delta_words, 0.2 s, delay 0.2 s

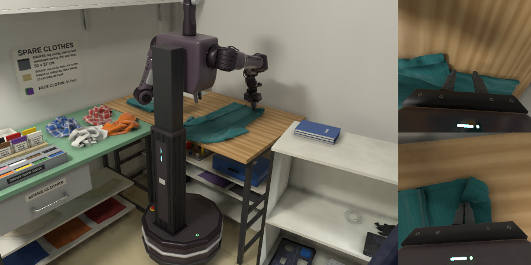R 394 830 2117, 22 96 16, 75 -6 -65, 2. L 8 744 2044, 13 98 16, 48 -20 85, 38. Base. Camera 1661, 1 43 90, 100 -2 0

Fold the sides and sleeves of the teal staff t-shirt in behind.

R left 9 away 8 tipaway 0 close 2 L right 0 B500500500
